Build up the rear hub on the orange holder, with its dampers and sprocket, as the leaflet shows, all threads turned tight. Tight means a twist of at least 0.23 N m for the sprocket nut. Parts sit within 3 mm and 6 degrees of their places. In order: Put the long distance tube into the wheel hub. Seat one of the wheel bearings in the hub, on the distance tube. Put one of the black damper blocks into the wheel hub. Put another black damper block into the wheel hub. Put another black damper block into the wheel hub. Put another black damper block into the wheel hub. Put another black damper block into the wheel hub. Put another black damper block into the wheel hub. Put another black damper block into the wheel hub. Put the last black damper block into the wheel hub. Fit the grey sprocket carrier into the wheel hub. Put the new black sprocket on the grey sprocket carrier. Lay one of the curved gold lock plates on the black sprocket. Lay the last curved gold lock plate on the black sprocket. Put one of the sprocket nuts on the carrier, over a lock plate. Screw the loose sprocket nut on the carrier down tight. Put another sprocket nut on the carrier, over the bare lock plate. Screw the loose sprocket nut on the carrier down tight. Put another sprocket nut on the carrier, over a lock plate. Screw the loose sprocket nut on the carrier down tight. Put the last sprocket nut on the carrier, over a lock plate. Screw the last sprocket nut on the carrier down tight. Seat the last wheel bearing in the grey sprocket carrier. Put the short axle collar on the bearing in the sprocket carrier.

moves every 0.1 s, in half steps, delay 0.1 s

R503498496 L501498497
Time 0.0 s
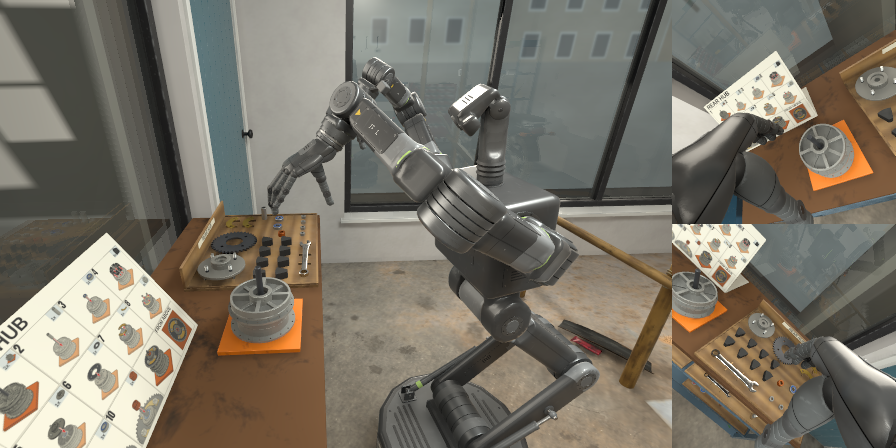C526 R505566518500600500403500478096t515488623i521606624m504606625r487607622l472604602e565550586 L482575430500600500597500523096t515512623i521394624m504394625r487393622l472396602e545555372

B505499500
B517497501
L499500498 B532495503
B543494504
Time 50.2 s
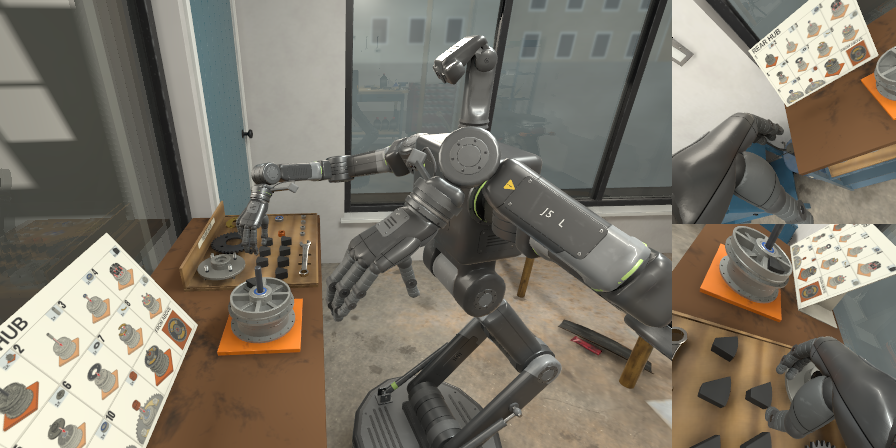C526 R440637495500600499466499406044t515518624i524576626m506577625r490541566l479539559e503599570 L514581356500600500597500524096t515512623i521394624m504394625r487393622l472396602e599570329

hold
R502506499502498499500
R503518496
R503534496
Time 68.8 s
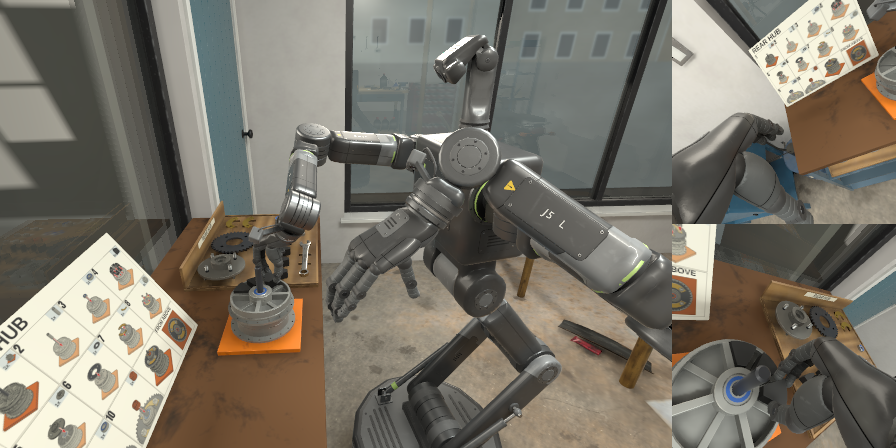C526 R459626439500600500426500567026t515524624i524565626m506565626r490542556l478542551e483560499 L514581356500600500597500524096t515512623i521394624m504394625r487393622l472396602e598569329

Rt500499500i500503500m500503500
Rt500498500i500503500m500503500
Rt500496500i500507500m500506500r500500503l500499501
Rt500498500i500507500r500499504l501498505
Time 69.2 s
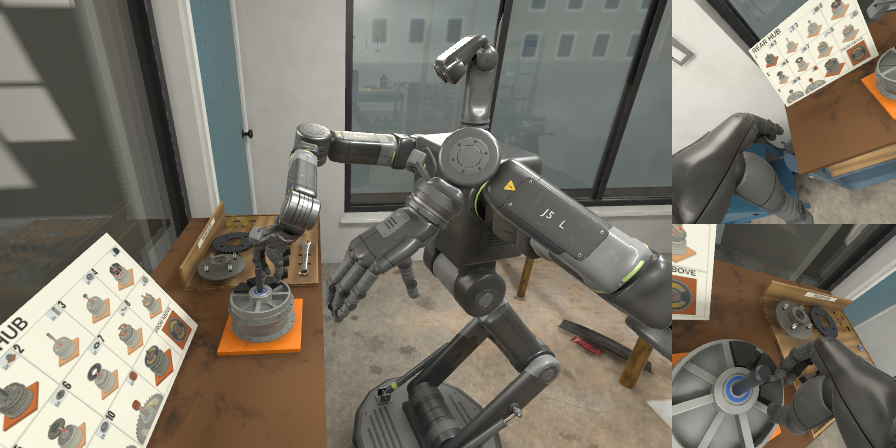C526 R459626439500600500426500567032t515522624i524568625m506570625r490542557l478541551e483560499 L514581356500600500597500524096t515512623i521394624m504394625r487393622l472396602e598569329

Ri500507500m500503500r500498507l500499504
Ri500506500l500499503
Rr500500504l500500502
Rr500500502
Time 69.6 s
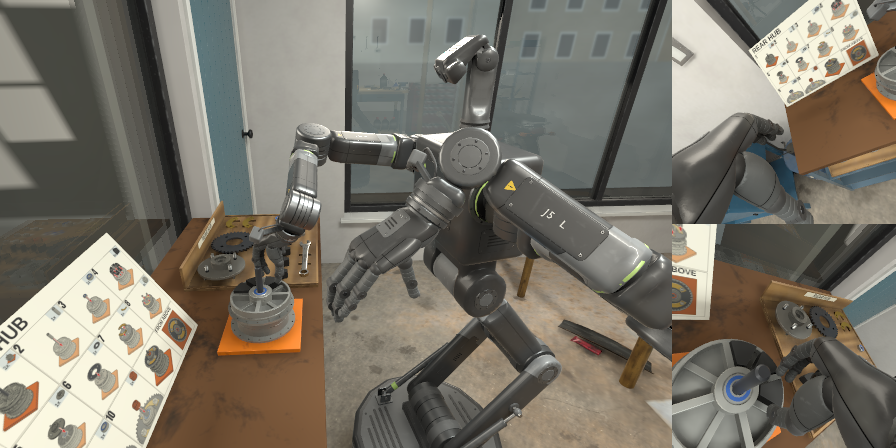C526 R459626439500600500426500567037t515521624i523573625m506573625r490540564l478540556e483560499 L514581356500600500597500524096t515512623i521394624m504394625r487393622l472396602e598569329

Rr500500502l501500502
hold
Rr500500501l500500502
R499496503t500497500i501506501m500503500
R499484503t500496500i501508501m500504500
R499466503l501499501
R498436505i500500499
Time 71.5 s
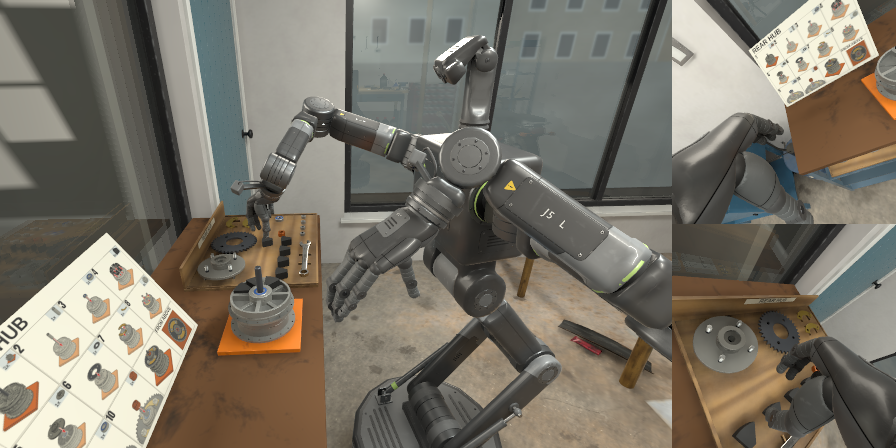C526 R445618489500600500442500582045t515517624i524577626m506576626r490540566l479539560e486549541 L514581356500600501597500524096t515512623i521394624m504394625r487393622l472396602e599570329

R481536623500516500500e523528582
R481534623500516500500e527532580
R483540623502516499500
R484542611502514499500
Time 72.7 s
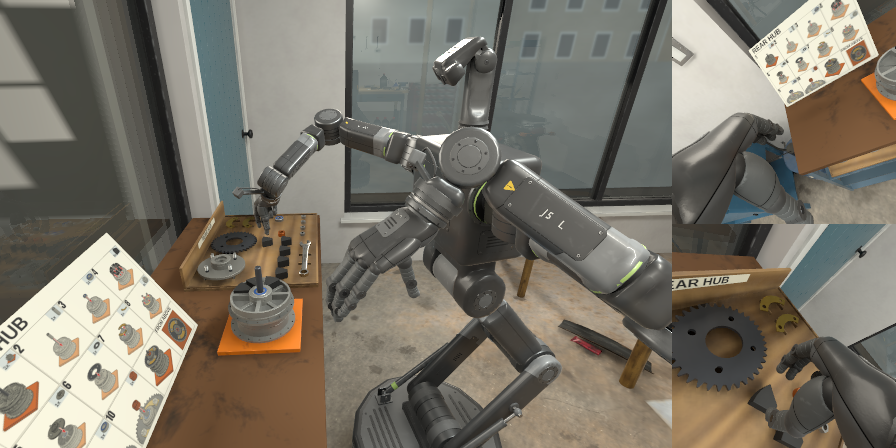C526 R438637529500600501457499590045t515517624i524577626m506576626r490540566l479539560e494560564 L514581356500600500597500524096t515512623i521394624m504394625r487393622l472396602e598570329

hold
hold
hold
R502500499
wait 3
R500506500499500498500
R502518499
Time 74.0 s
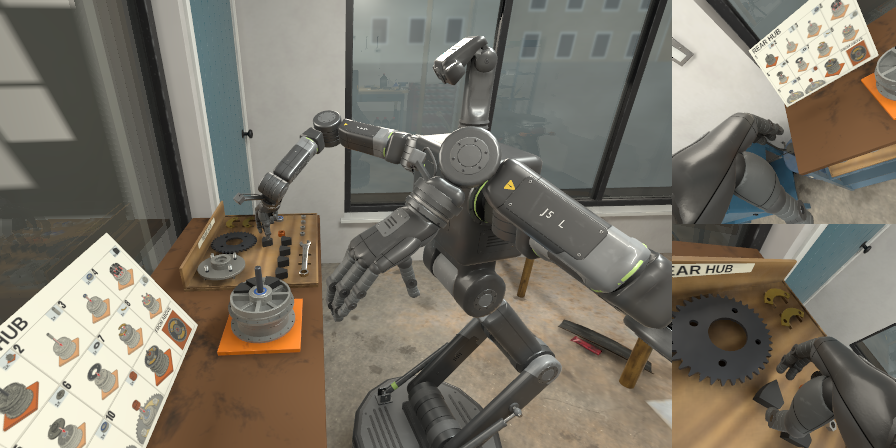C526 R439644528501600500457501590045t515517624i524577626m506576626r490540566l479539560e493563562 L514580356500600500597500524096t515512623i521394624m504394625r487393622l472396602e599570329

R500512500
hold
hold
hold
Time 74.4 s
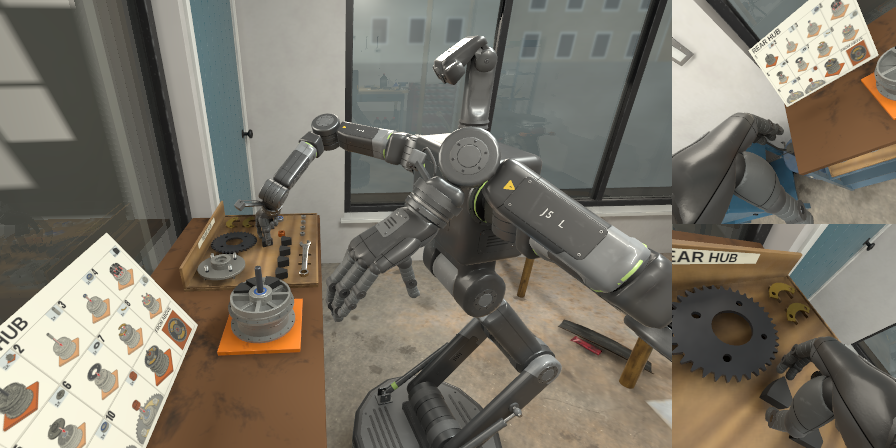C526 R439647528500600500457500590045t515517624i524577626m506576626r490540566l479539560e492564562 L514581356500600500597500524096t515512623i521394624m504394625r487393622l472396602e599570329

Rt500505500i500494500m500495500
hold
Rt500505500i500494500m500495500
Rt500504500i500494500m500494500
Rt500504500i500494500m500495500
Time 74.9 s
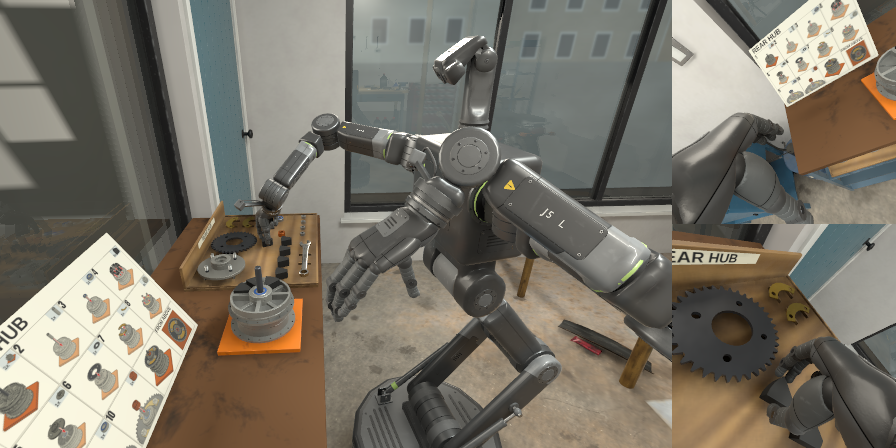C526 R439647528500600500457500590032t515523624i524569626m506570626r490540566l479539560e492564562 L514581356500600500597500524096t515512623i521394624m504394625r487393622l472396602e598570329

Rt500504500i500494500m500494500
Rt500505500i500494500m500494500
Rt500501500i499498500m500499500
Rt501507498i499496498m500498498l500500499
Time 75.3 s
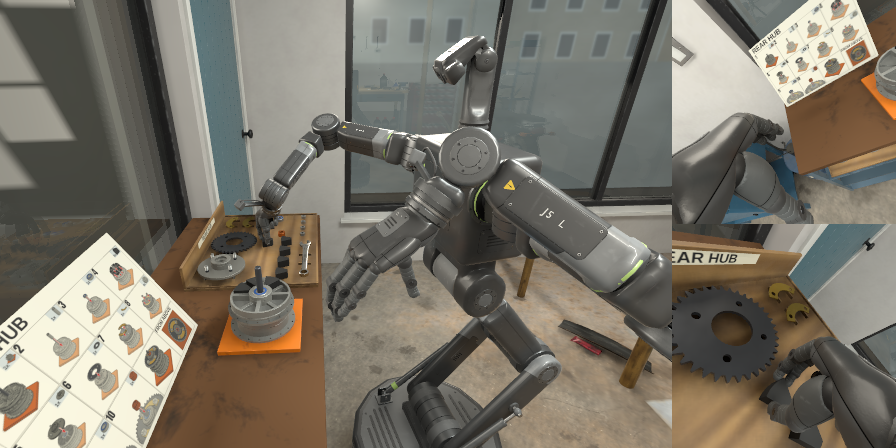C526 R439647528500600500457500590026t515524625i524565626m506565626r490540566l479539560e492564562 L514581356500600500597500524096t515512623i521394624m504394625r487393622l472396602e598570329

Rt501512497i499494498m500495497r500500497l500500498
Rt502516496i499492498m500493497l501500497
Rr500500497
R501492502i498492498m500493498r500500497l501501497
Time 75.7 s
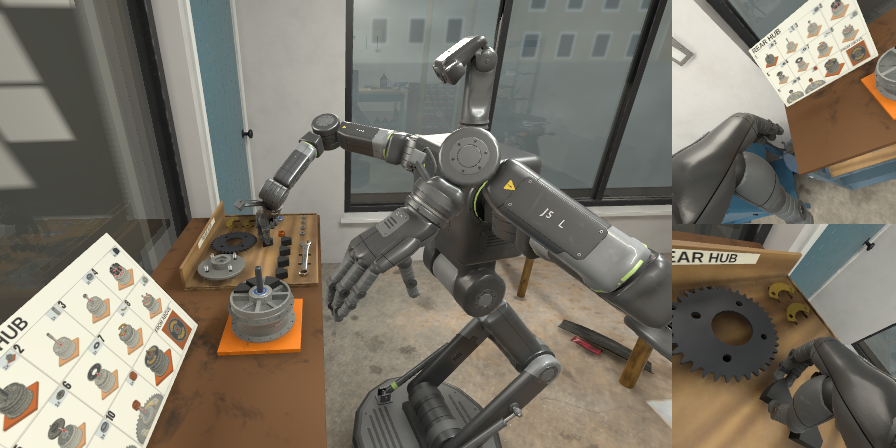C526 R439647528500600500457501590024t515526624i524564626m506565625r490540563l479539557e492564562 L514581356500600500597500524096t515512623i521394624m504394625r487393622l472396602e598570329

R501478502r500500497
R501454493500498500500r500500497l500500498
R504428478500496500500r500501497l500500498
R508418449500490500500e496462484
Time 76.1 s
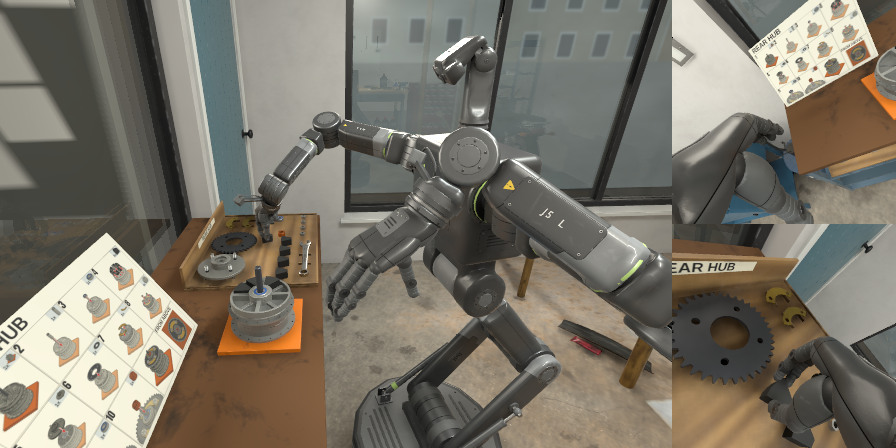C526 R439639527500600500456500590024t515526624i524564626m506565625r490540559l479539554e493561563 L514581356500600500597500524096t515512623i521394624m504394625r487393622l472396602e598570329

R514426417500480500500r500501498l500501498e488458468
R518440393500470500500e480462452
R519450385500464500500e478472448
R518452384500460500500t500515497r500501499l500501499e479470441
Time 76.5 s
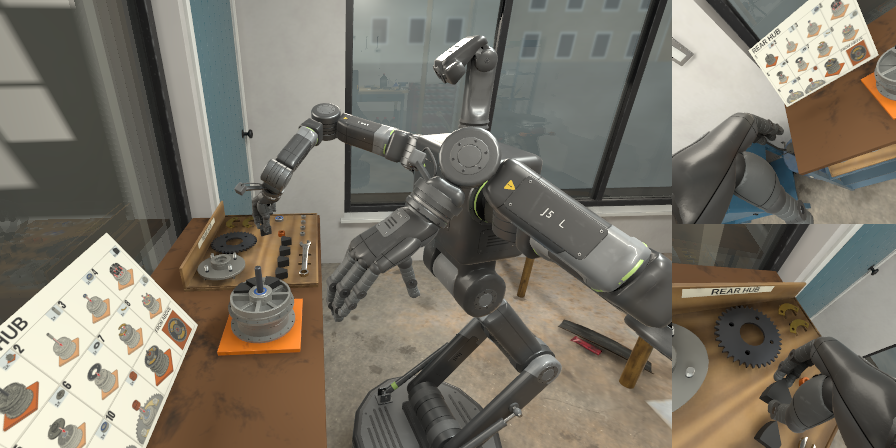C526 R442626507500600500440500580024t515526624i524564626m506565625r490541558l479540552e490554555 L514581356500600500597500524096t515512623i521394624m504394625r487393622l472396602e599570329

R520454385500458500500
R520452385500458500500
R519452385499460498500t501514496r499501499l500501499
R518452384499460498500e488472432
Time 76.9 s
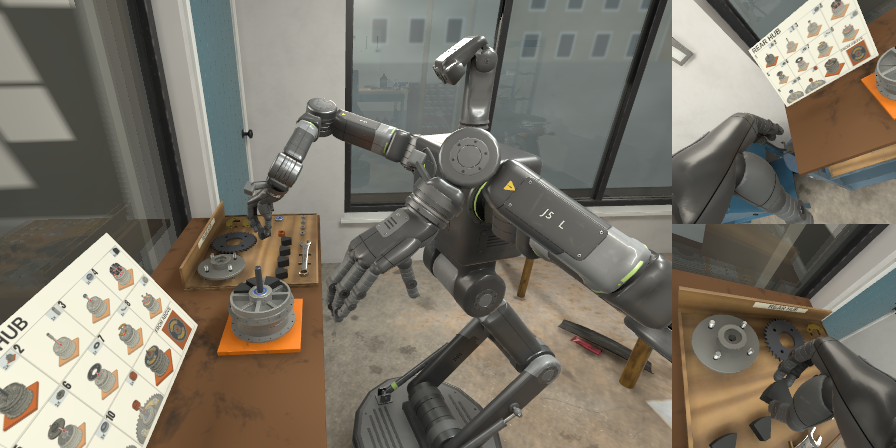C526 R446617483500600500420500560023t514526625i524564626m506565625r490542557l478542551e487548542 L514581356500600500597500524096t515512623i521394624m504394625r487393622l472396602e598570329

R519454385500460500500e492472435
R519452385498458501500e495474433
R519454385498460501500e497478432
R516460385497460499500e498484429
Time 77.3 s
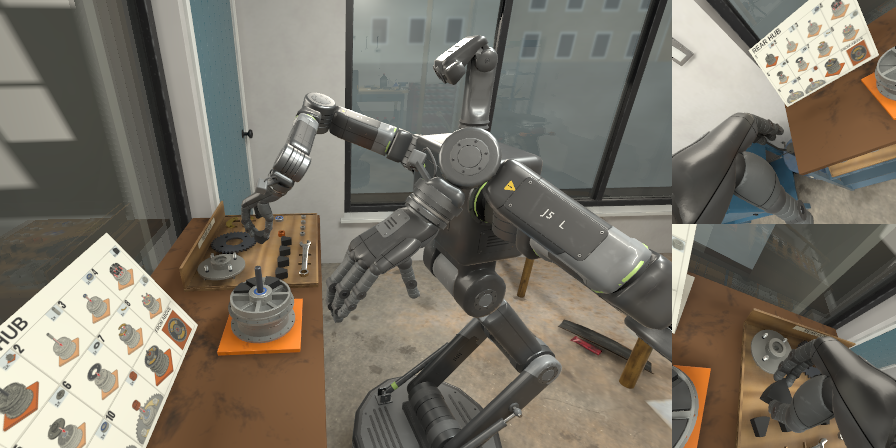C526 R450608460501600501406500535023t514526624i524564626m506565625r490542556l478542551e485543528 L514581356500600500597500524096t515512623i521394624m504394625r487393622l472396602e598570329

R511468380498458501500e498492420
R504480379500460500500e499502418
R501490377498460501500e501510412
R498502380498466501500e502518411
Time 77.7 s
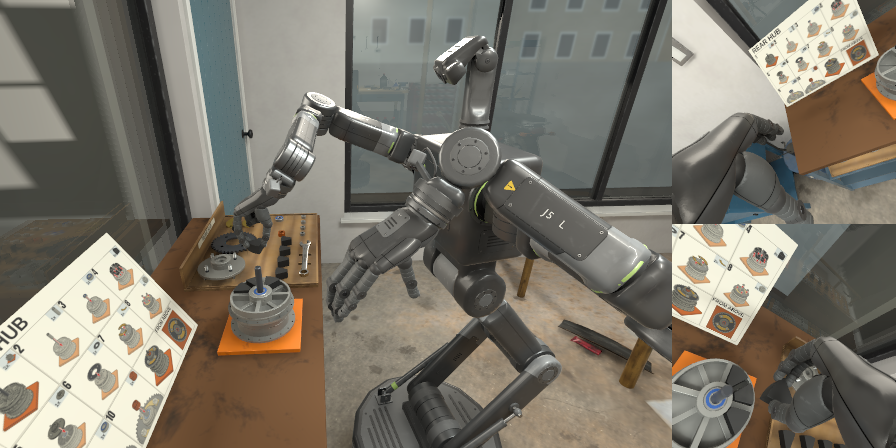C526 R451603435501600501400501508023t514526624i524564626m506565625r490542556l478542551e485543511 L514581356500600500597500524096t515512623i521394624m504394625r487393622l472396602e598570329

R499516382498474501500e506530405
R498538407498486501500e506538414
R498570443e502546441
R497576477498498501500e496544466
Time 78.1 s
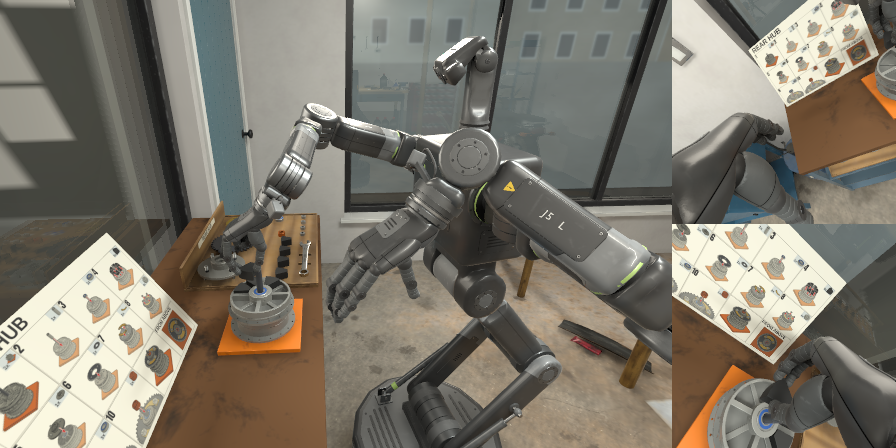C526 R451611415501600501400501495023t514526624i524564626m506565625r490542556l478542551e486550495 L514581356500600501597500524096t515512623i521394624m504394625r487393622l472396602e598570329

R498560496e496530488
R500536504
R502514504
hold
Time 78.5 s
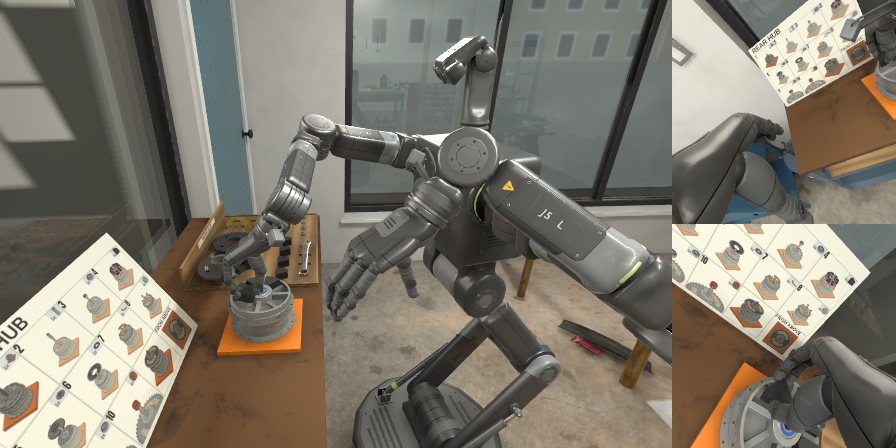C526 R451620414501600500400501494023t514526624i524564626m506565625r490542556l478542551e486554493 L513581356500600500597500524096t515512623i521394624m504394625r487393622l472396602e598570329

hold
hold
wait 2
R500496504
R501496506
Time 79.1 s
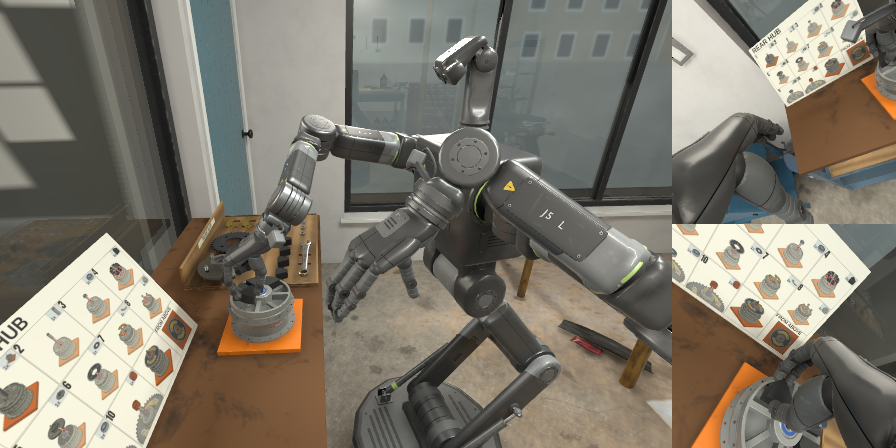C526 R451620414501600500400501495023t514526624i524564626m506565625r490542556l478542551e486554494 L514581356500600500597500524096t515512623i521394624m504394625r487393622l472396602e598570329

hold
hold
hold
R501504502
R500512500
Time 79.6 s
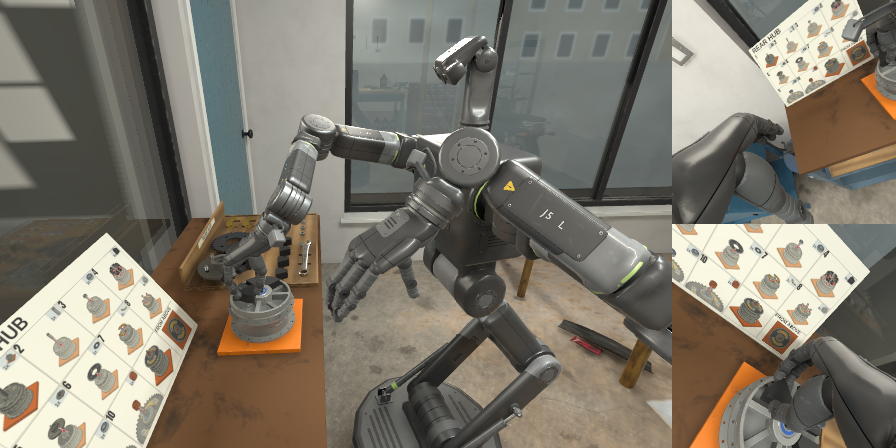C526 R451620415500600500400500495023t514526624i524564626m506565625r490542556l478542551e486554494 L514581356500600500597500524096t515512623i521394624m504394625r487393622l472396602e598570329

R500526500e496528496
R501532502e493540499 Le502500499
R501530502e494538501
R501518502e498518496
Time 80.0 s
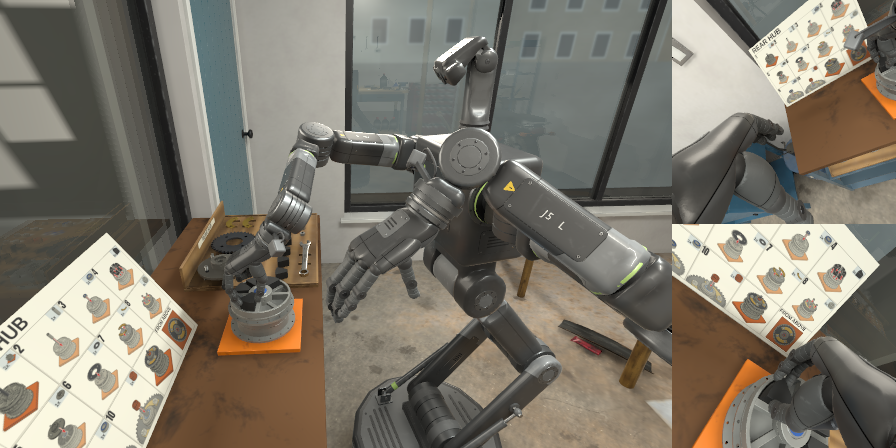C526 R451626414501600500400501495023t514526624i524564626m506565625r490542556l478542551e484560494 L514581356500600500597500524096t515512623i521394624m504394625r487393622l472396602e598570329

R501510502
hold
hold
hold
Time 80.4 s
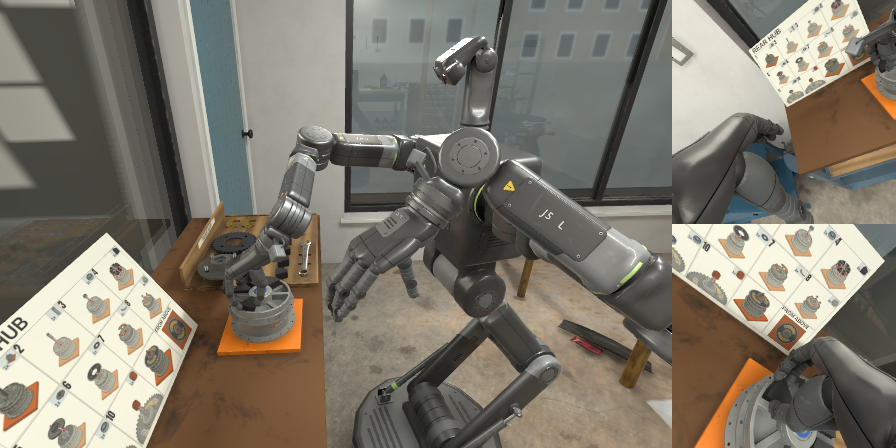C526 R451627414500600500400500495023t514526624i524564626m506565625r490542556l478542551e484561493 L514581356500600500597500524096t515512623i521394624m504394625r487393622l472396602e598570329

Rt501511497i500494498m500495498r500501500
Rt500504499i500498499m500498499r500501500
Rt500499500i500501500m500501500r500499500
Rt500499500i499502500m500501500r500499500
R502498504t500499500i499502500m500502500
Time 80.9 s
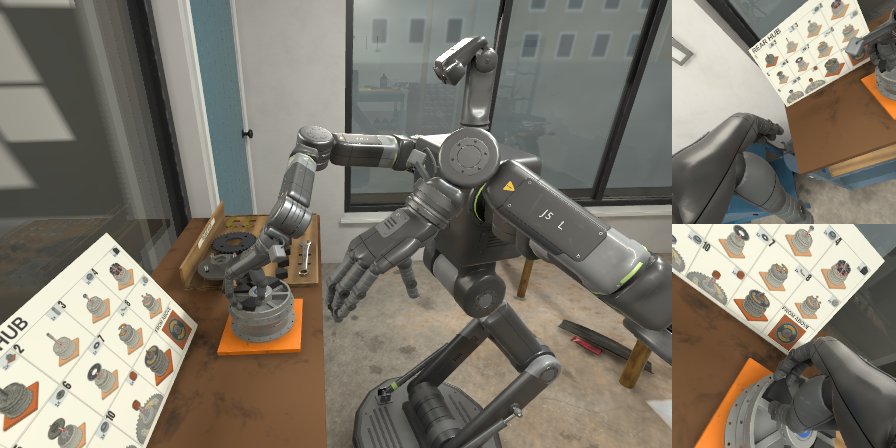C526 R451627414501600500400501495026t514525624i524565626m506566625r490542556l478542551e484561493 L514581356500600500597500524096t515512623i521394624m504394625r487393622l472396602e598570329

Rt500498500i500503500m500502500
Rt500496500i500506500m500505500r500500501l500499501
Rt501497500i500507500m500505500r500498503l501497503
Rt501499500m500503500r500499506l501498505
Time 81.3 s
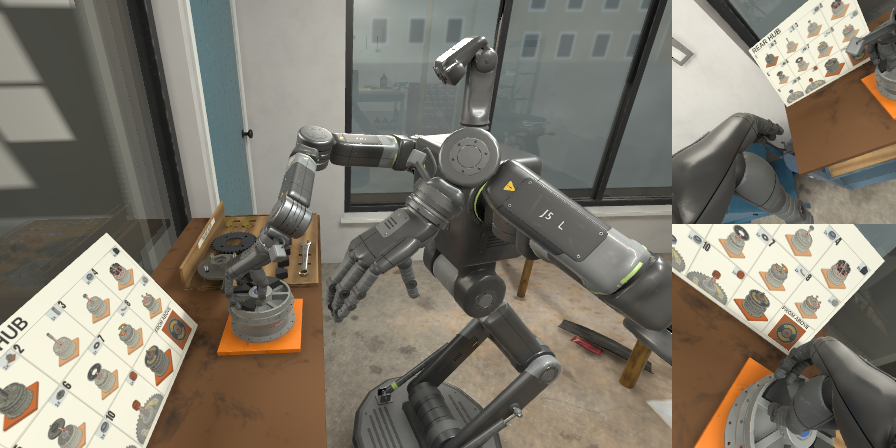C526 R451627414500600500400501495034t514522624i524570626m506570625r490542557l478541551e484561494 L514581356500600500597500524096t515512623i521394624m504394625r487393622l472396602e598570329

Rt501501500i500501500r500499504l501499503
Ri500499500l500500502
Ri500498500r500500502l500500503
hold
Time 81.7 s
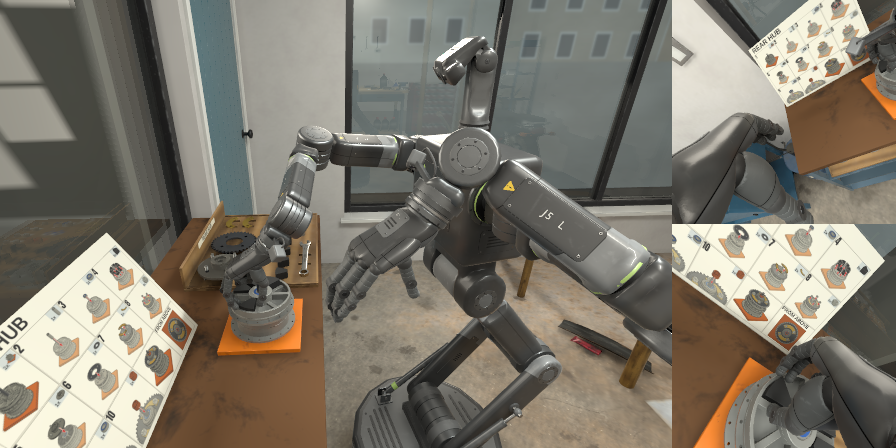C526 R451627415501600500400501495035t515522624i524572626m506572626r490540561l478540556e484561494 L514581356500600500597500524096t515512623i521394624m504394625r487393622l472396602e598570329

Rr500500502
Rr500500502l501500502
Rr500500502
R501490502t500495500i500505500m500505500r500500502
R501476502
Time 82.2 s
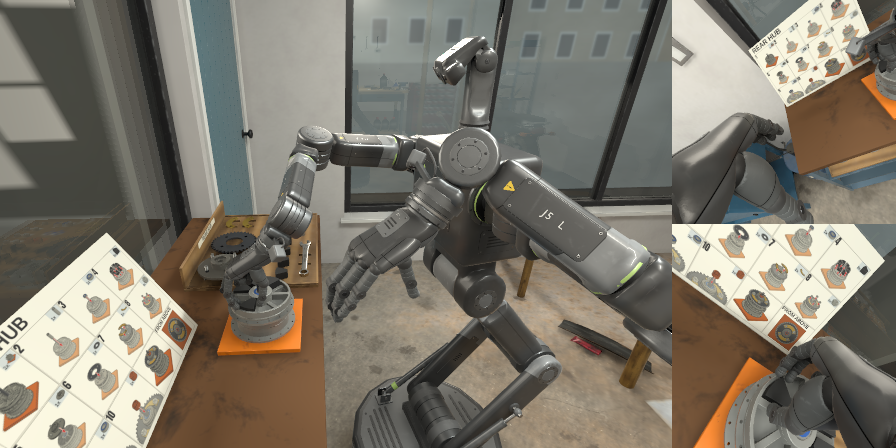C526 R451627414501600500400501495037t515521624i524572626m506573626r490540565l479539559e484561494 L514581356500600500597500524096t515512623i521394624m504394625r487393622l472396602e598570329

R502448504
R502418508m500501500
R505406529500504500500
R513418561500512500500e500446549
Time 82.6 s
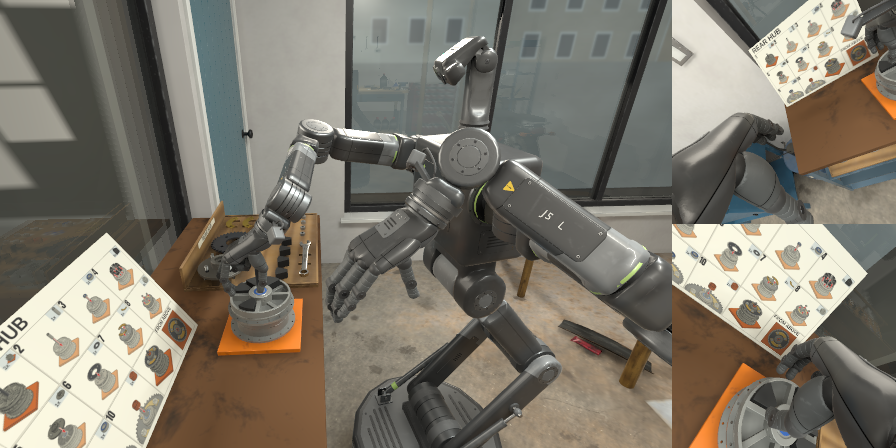C526 R451613416500600500400500495044t515517624i524576626m506577626r490540566l479539559e485554497 L514581356500600501597500524096t515512623i521394624m504394625r487393622l472396602e598570329

R518446594500528500500e497454566
R519472618500548500500e497464571
R519498627500562500500e496486563
R519512627500566500500e496496558
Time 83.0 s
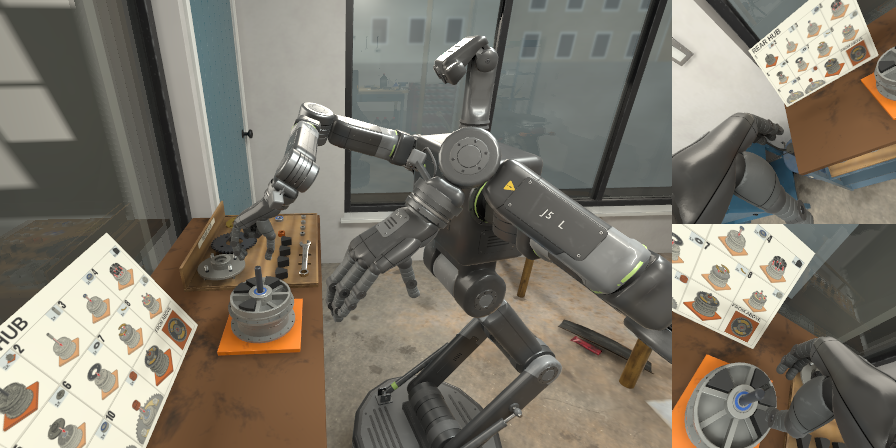C526 R454606437500600499403500524044t515517624i524576626m506577626r490540566l479539559e484547510 L514581356500600500597500524096t515512623i521394624m504394625r487393622l472396602e598570329

R518534625502568499500e494510555
R512552617502568499500e494516546
R508572610501568497500e496512533
R506582606501570497500e495522530
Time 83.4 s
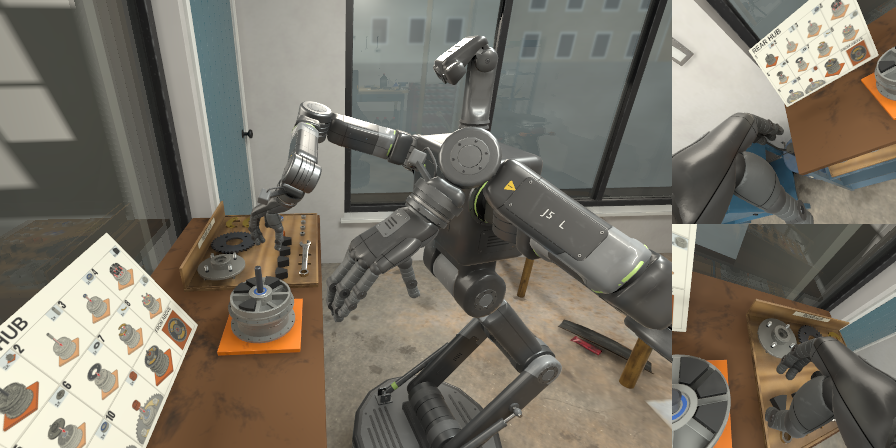C526 R457616461500600499424500565044t515517624i524576626m506577626r490540566l479539559e483549521 L514581356500600501597500524096t515512623i521394624m504394625r487393622l472396602e598570329

R506584596502564499500e492536529
R506586587502556499500
R504572561502538499500
R503556532502520499500
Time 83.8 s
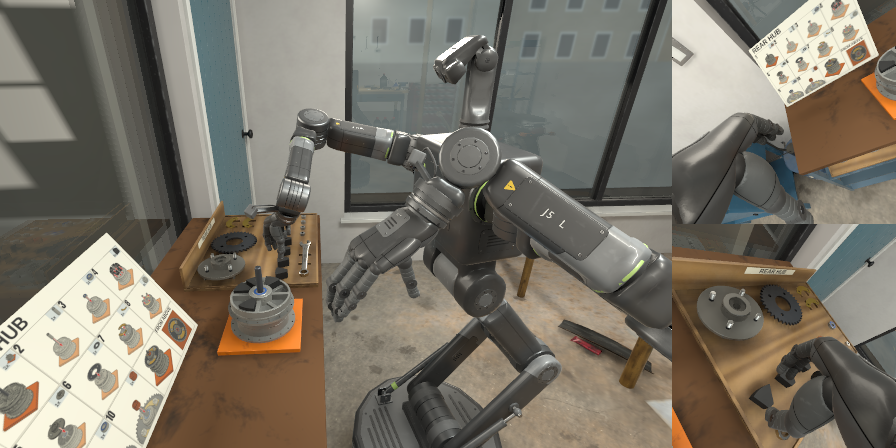C526 R458633477500600500454500589044t515517624i524576626m506577626r490540566l479539559e481557527 L514581356500600500597500524096t515512623i521394624m504394625r487393622l472396602e599570329

R502532508500506500500
R503516501
hold
hold
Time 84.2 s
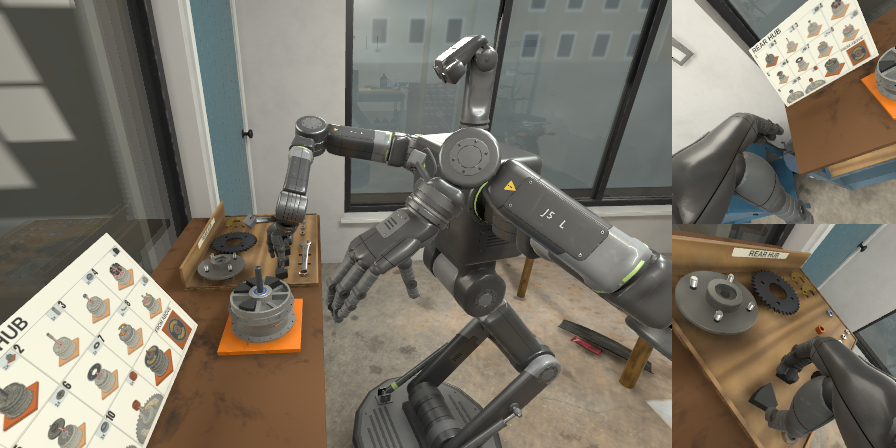C526 R458637478500600500456500590044t515517624i524576626m506577626r490540566l479539559e481560527 L514581356500600501597500524096t515512623i521394624m504394625r487393622l472396602e599570329

hold
R500506504
R500516504501500502500
R500534504
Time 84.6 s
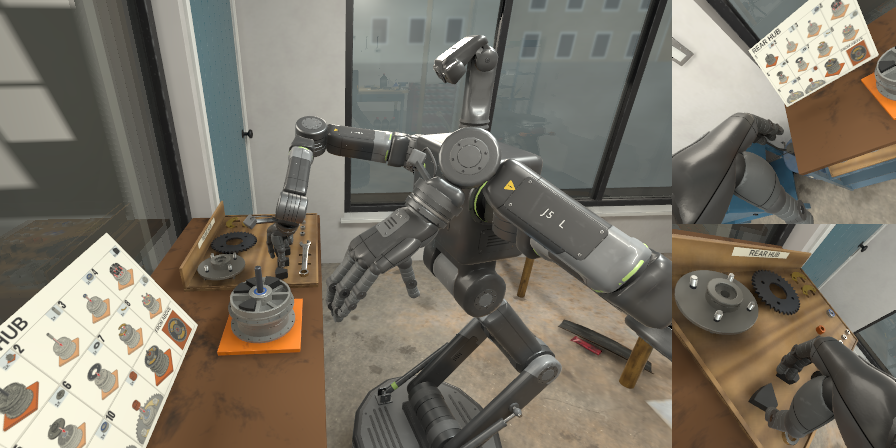C526 R458639479500600500456500590044t515517624i524576626m506577626r490540566l479539559e481561527 L514581356500600500597500524096t515512623i521394624m504394625r487393622l472396602e599570329

R501544502
R499540503
R501528502
R501512502e499502494
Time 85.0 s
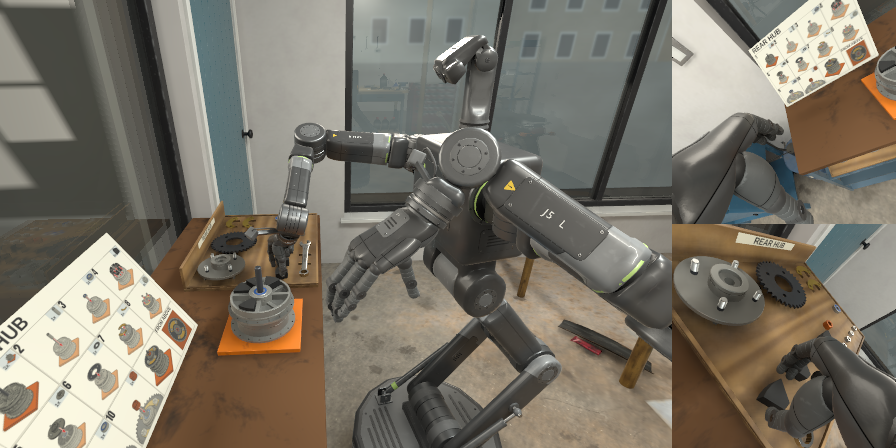C526 R457646479500600500456499590044t515517624i524576626m506577626r490540566l479539559e480566525 L514581356500600500597500524096t515512623i521394624m504394625r487393622l472396602e599570329

hold
R501498502
hold
hold
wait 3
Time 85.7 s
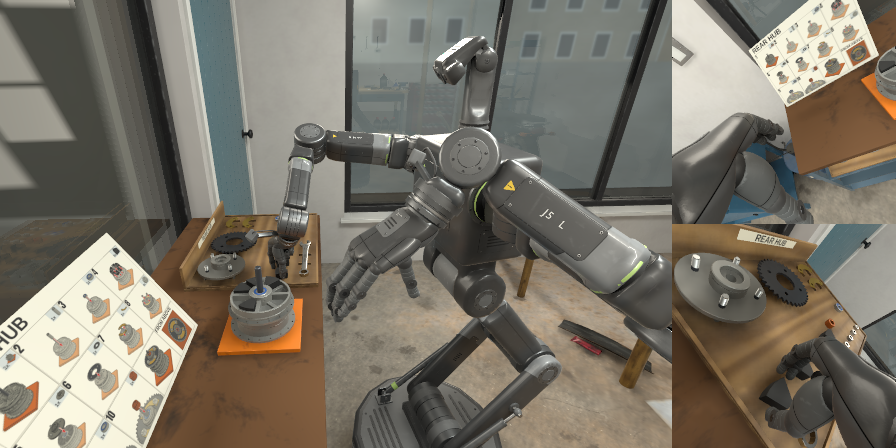C526 R458647479500600500456499590044t515517624i524576626m506577626r490540566l479539559e480565525 L514581356500600500597500524096t515512623i521394624m504394625r487393622l472396602e598570329

R500500500
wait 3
Rt500503500i500497500m500497500
Rt500505500i500495500m500495500
Rt500505500i500495500m500495500
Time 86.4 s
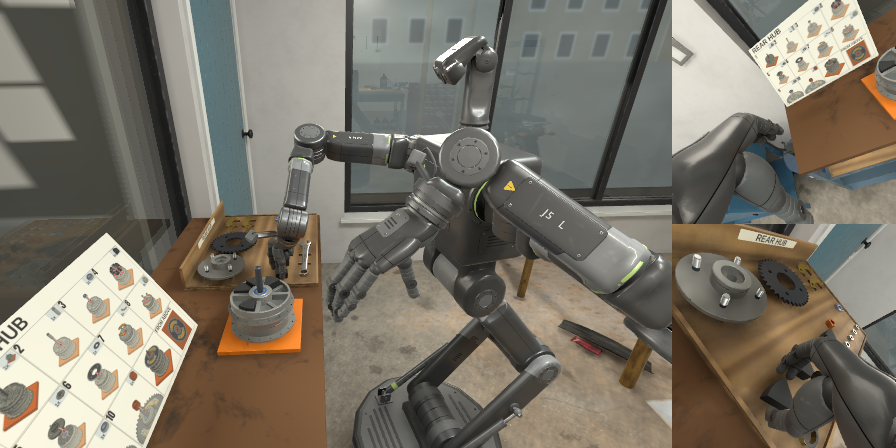C526 R457647478500600500456499590041t515519624i524575626m506575626r490540566l479539559e480566525 L514581356500600500597500524096t515512623i521394624m504394625r487393622l472396602e598570329

Rt500504500i500494500m500495500
Rt500504500i500494500m500495500
Rt500504500i500494500m500494500
Rt500504500i500494500m500494500
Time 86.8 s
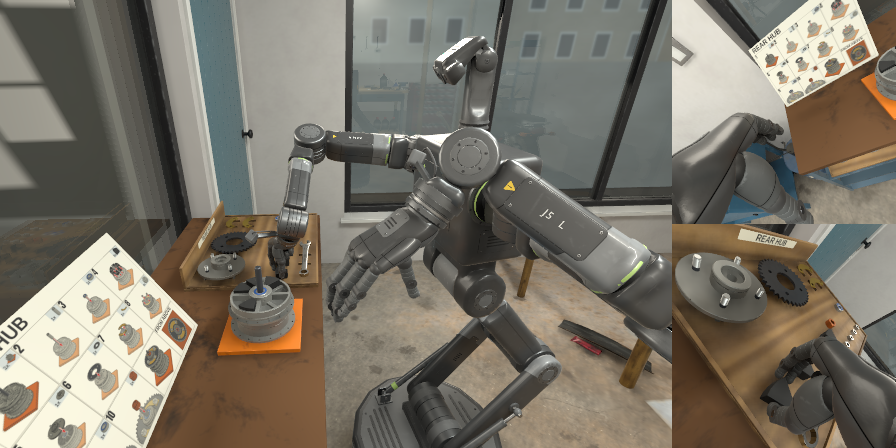C526 R457647478500600500456499590029t515524624i524567626m506568626r490540566l479539559e480566525 L514581356500600500597500524096t515512623i521394624m504394625r487393622l472396602e598570329

Rt500499500i500496500m500499500
Rt500505499i499497499m500498499
Rt501512497i499496498m500496497r500500497l500500498
R501496502t501514496i499496498m500495497
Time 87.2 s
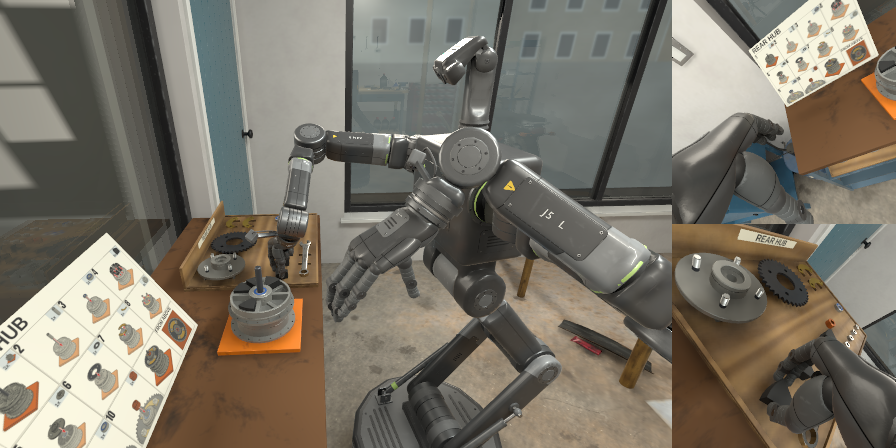C526 R457647478499600500456499590027t515524625i524564626m506566626r490540566l479539559e480566525 L514581356500600500597500524096t515512623i521394624m504394625r487393622l472396602e598570329

R502482504t501510498m500496499r500500497l501500497
R501464502t500510498i499495499m500495499r500500497
R500434491500498500500i499494499l501501498
R499408476500496500500m500494498r500500497l500500498
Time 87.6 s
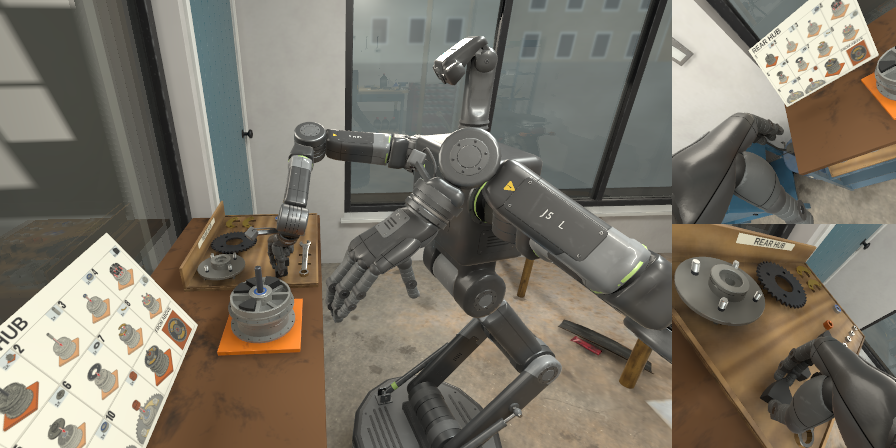C526 R457643478499600500456499590025t515526624i524565625m506566625r490540562l479540556e480562526 L514581356500600500597500524096t515512623i521394624m504394625r487393622l472396602e598570329

R497394450500488500500l500500498e509438473
R498396429500482500500t501511497r500501497l500500498e515420445
R498398416500478500500l500501498e519424435
R495400411500478500500t501512497r500501498l500501498e520438434
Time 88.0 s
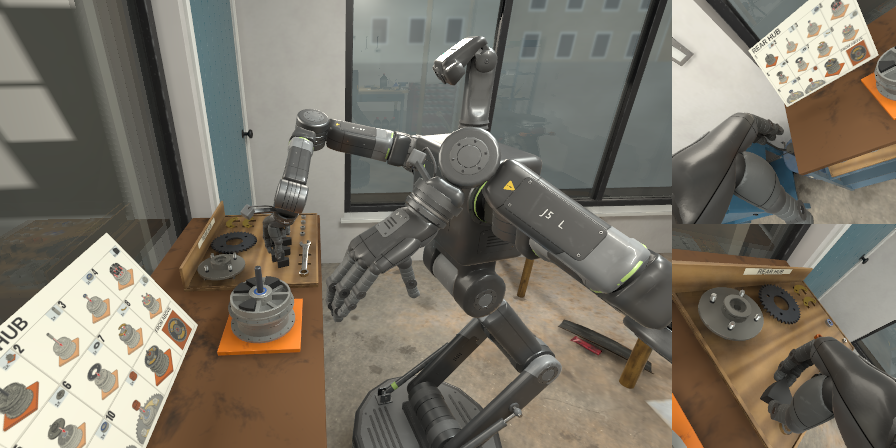C526 R457623467499600500448499586024t515526624i524565626m506566625r490541558l479540553e483548517 L514581356500600500597500524096t515512623i521394624m504394625r487393622l472396602e599570329

R492412408499478498500i499494498m500494498r500501498l500501498e519462430
R482420402500476500500e520472420
R469448395500476500500t501513497i499493498r500501499l500501499
R459472386498478501500t501514497m500493498r499502499e513532402
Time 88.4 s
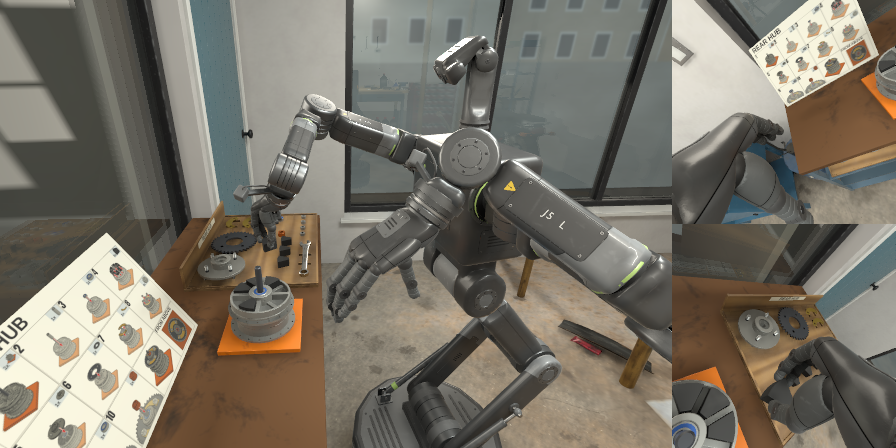C526 R454605447500600501435499576024t515526624i524564625m506566625r490542556l478541551e487543501 L514581356500600500597500524096t515512623i521394624m504394625r487393622l472396602e598570329

R452500383498480501500e510574394
R451522395498484501500e517584395
R463554427499490503500e515586419 Le505498502
R479578459e511580450
